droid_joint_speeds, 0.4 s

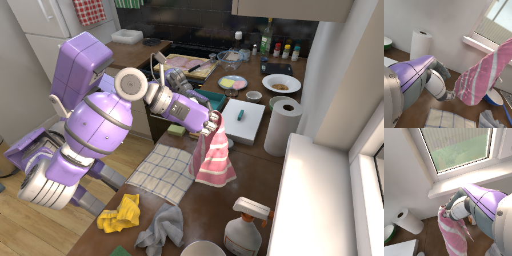R joints 149 31 -73 78 -103 80 -82, 631 -71 395, 34 65 -68, 86 -51 -6, 0, tips 16 41 125, 22 51 126, 4 46 125, -13 46 122. L joints 94 56 -35 121 69 -65 91, 544 115 218, 20 -81 -55, -97 -24 1, 40, tips 15 -19 124, 21 -75 125, 4 -74 125, -13 -74 121. Torso joints 369. Base. Camera 723 -506 754, -24 71 -66, 96 29 -5

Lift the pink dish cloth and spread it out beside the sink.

[0.08, -0.09, -0.14, 0.04, -0.19, 0.17, 0.50, 1.00, 0.000, 0.000, 0.000, 0.000, 0.000, 0.000, 0.000, 0.000, 0.000, 0.000, 0.000, 0.000, 0.09, -0.09, -0.09, 0.16, -0.30, -0.25, 0.36, 0.58, 0.000, 0.000, 0.000, 0.000, 0.000, 0.000, 0.000, 0.000, 0.000, 0.000, 0.000, 0.000, 0.001, 0.000, 0.000, 0.000]
